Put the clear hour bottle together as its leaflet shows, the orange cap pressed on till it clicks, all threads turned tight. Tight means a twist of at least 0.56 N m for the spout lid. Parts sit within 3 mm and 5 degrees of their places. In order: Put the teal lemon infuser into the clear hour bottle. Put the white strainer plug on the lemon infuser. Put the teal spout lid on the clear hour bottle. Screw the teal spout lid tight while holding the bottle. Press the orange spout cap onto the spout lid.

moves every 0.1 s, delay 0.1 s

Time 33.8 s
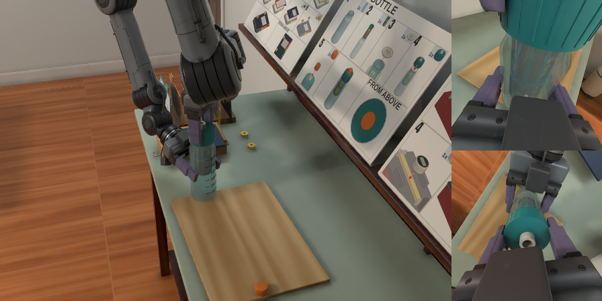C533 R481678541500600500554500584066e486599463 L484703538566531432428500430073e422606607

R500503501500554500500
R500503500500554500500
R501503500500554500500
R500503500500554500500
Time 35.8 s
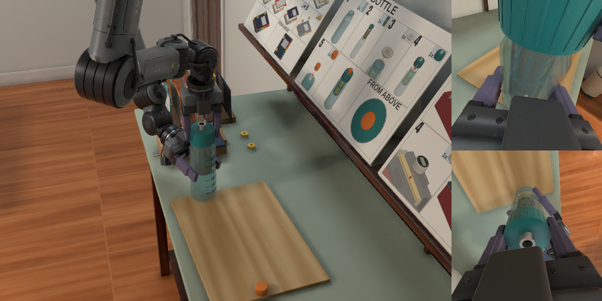C533 R481678541500600500400500497066e442600468 L484703538566531432428500430073e422606607

R500503500500545500500e481500521
R500503500500536500516
R500503500500525500500
R500503500500514500500
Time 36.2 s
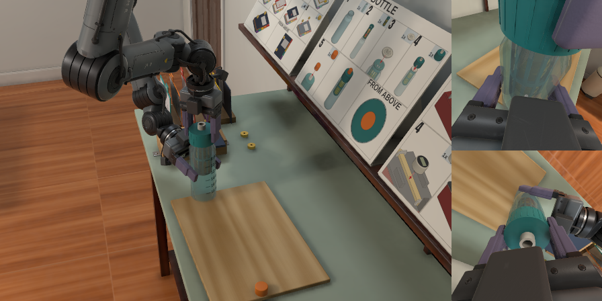C533 R481678541500600500413500550066e436600475 L484703538566531432428500430073e422606607

R500503500500506500500
hold
hold
hold
hold
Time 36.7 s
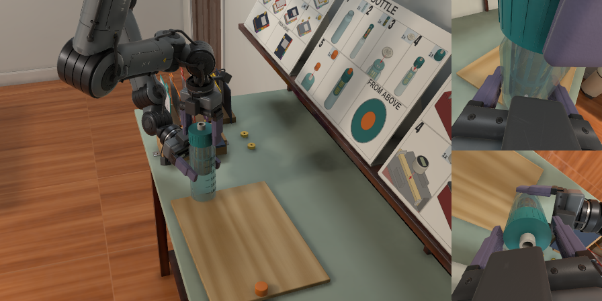C533 R481679541500600500416500555082e434600477 L484703538566531432428500430073e421606607

R500498500500492500500
R500497500500483500500
R501498500500471500500e517502481
R500500500500460500500
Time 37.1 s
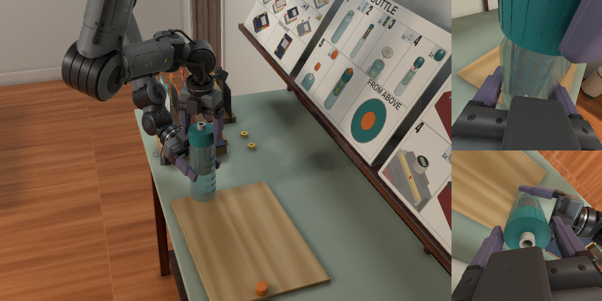C533 R481678542500600500405500531082e439600472 L484703538566531432428500430073e422606607

R500500499500453500500
R499500501500450500500
R500500501501449500500
R500500500501449501500
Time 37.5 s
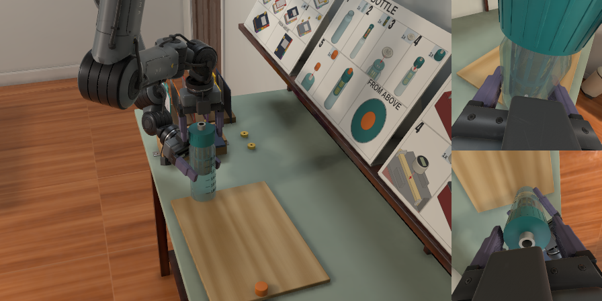C533 R481678542500600500410500457082e446600464 L484703538566531432428500430073e421606607

R500500499500449500500
R501500500500449500500
R500500500500450501500
R499500501500450501500
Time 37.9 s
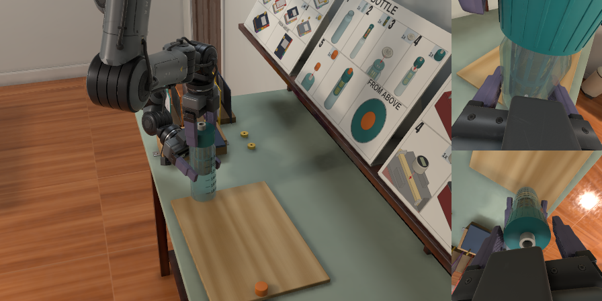C533 R480678541500600500468500405082e451599460 L484703538566531432429500430073e422606607

R500500500501449500500
R501500500501449500500
R500500500500450500500
R500500500500450500500e515501500
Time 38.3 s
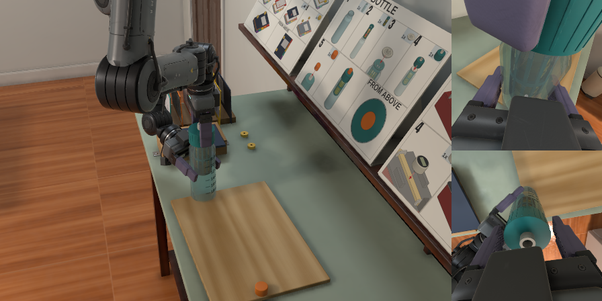C533 R481678541501600500545500411082e456599458 L484703538567531432429500430073e422606607

R499500500500449501500
R501500500500449500500
R500500501500449500500
R500500500499449500500
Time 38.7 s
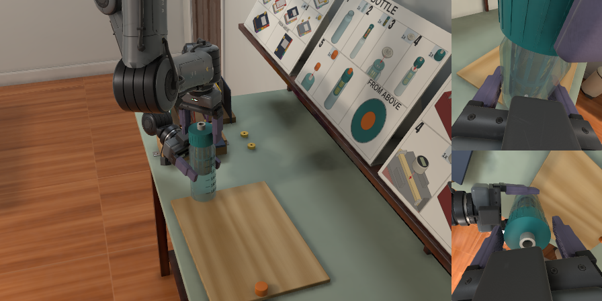C533 R481678541501600500596499470082e464600458 L484703538566531432428500430073e422606607

R499500500499450501500
R500501500500450501500
R500500501500450500500
R501500500500449500500
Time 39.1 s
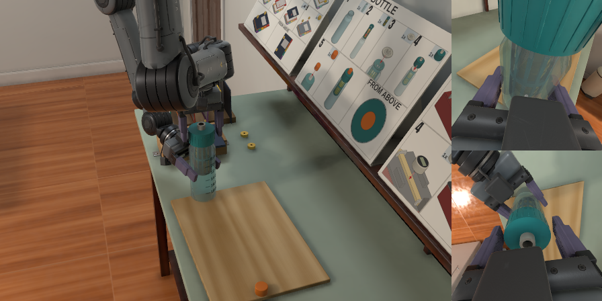C533 R481678541501600500588499547082e474600460 L484703537566531432428500430073e422606607

R500500500500449501500e535497509
R500500499500450500500
R500501500500450500500
R499501500499449500500
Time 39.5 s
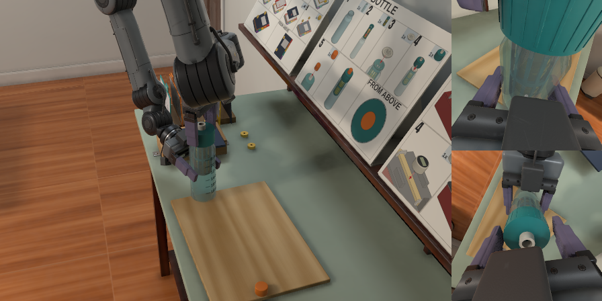C533 R481678541501600500528499596082e491597464 L484703538566531432429500430073e421606607

R500500500499449500500
R500500500500450501500
R500500500500449501500
R500500500500449500500
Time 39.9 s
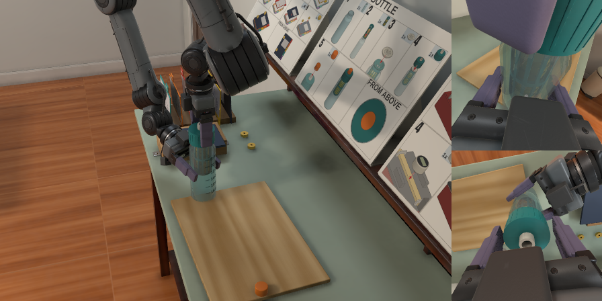C533 R481678541500600500451500587082e505593470 L484703538566531432428500430073e422606607

R500500500500449500500
R500500500500451500474
R500500500500460500500
R500500500500471501500
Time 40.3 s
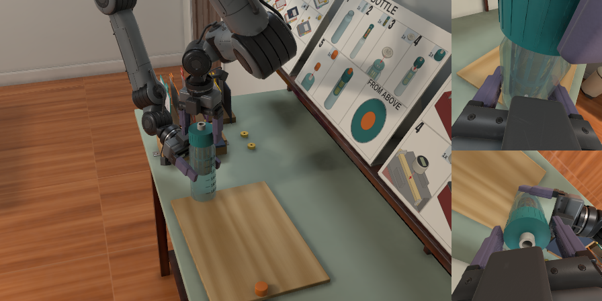C533 R481678541501600500406500533082e515588476 L484703538566531432428500430073e422606607

R500499500500484501500
hold
hold
R500500500
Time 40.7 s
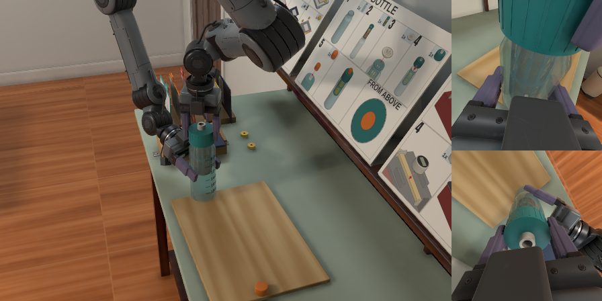C533 R481678541500600500402500519067e517587477 L484703538566531432428500430073e422606607

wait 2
R500500500500512500500
R500500500500525500500
R500500500500538500500
R500500500500548500500
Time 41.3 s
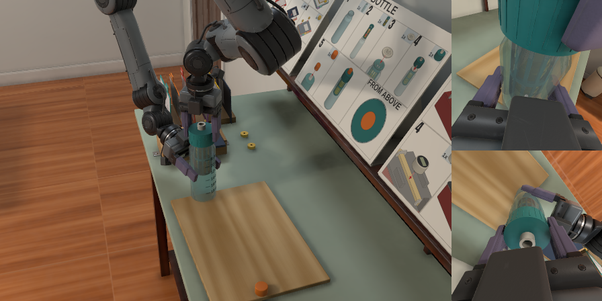C533 R481678541500600500410500544067e512589474 L484703538566531432428500430073e422606607

R499500501500552500500e471514485
R500500500500552500500
R500500500500553500500
R500500500500553500500
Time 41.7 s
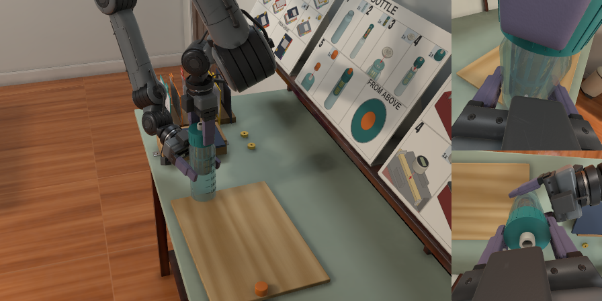C533 R481678541500600500469500595067e500595468 L484703538566531432428500430073e422606607

R500500501500552500500
R500500500500552500500
R500500500500553500500
R500500500500553500500
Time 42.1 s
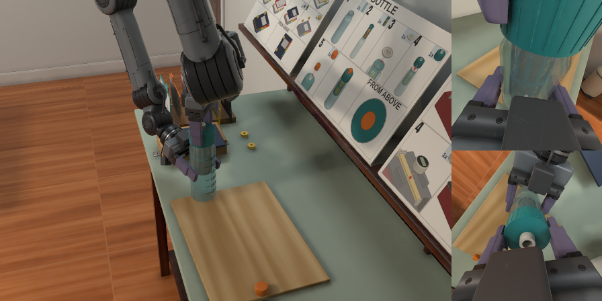C533 R481679541500600500548500588067e485599463 L484703538566531432428500430073e422606607

R500500501500552500500
R500500501500552500500
R500500500501552500500
R500500500501552500500
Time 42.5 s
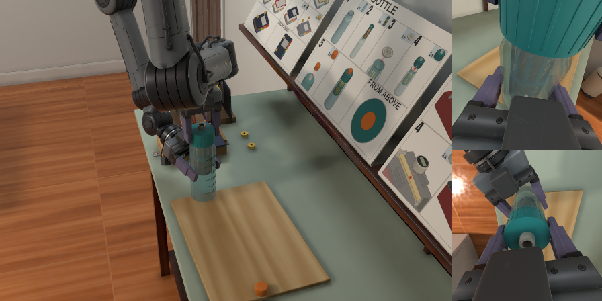C533 R481679541500600499597500525067e470600460 L484703538566531432428500430073e422606607

R500500500500552500500
R500500501500552500500
R500500500500552500500
R500500500500553500500
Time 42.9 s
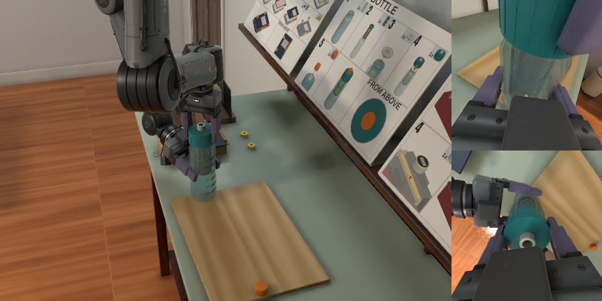C533 R481679541500600499584500446067e460600458 L484703538566531432428500430073e422606607

R500501500500552500500
R500501500500552500500
R500501500500552500500
R500501500500552500500
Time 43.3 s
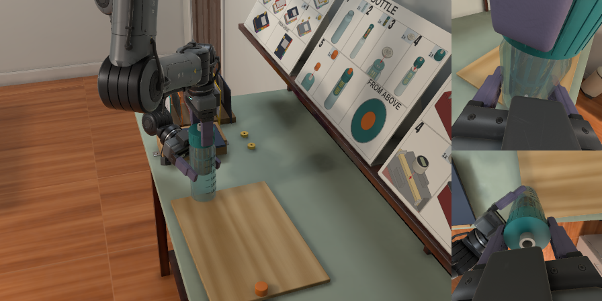C533 R481679541500600500518500402067e454599459 L484703538566531432428500430073e422606607

R500501500500553500500
R500501501500553500500
R500501500500552500500
R500501500500551500500e487501509
